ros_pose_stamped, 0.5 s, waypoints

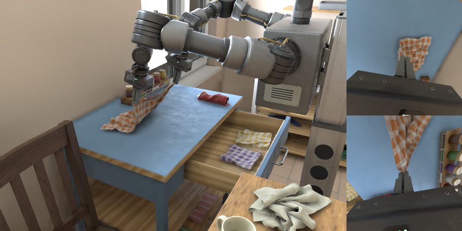R 575 -32 911, 23 0 -97, 97 1 23, 2. L 598 260 911, 23 0 -97, 97 -4 22, 2. Base. Camera -115 1179 1385, 46 -78 -43, -87 -50 -1
right_pose: {position: {x: 0.5755, y: -0.0324, z: 0.9114}, orientation: {x: 0.699, y: 0.706, z: 0.079, w: 0.081}}
right_gripper: {position: 0.0024}
left_pose: {position: {x: 0.5985, y: 0.2604, z: 0.9108}, orientation: {x: 0.716, y: 0.689, z: 0.081, w: 0.079}}
left_gripper: {position: 0.0024}
base: {forward: 0.0000, left: 0.0000, turn_left: 0.000}

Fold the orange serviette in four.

right_pose: {position: {x: 0.6076, y: -0.0626, z: 1.0033}, orientation: {x: 0.692, y: 0.698, z: 0.129, w: 0.129}}
right_gripper: {position: 0.0059}
left_pose: {position: {x: 0.6126, y: 0.2299, z: 1.0026}, orientation: {x: 0.697, y: 0.692, z: 0.133, w: 0.131}}
left_gripper: {position: 0.0060}
base: {forward: -0.0001, left: 0.0000, turn_left: 0.000}
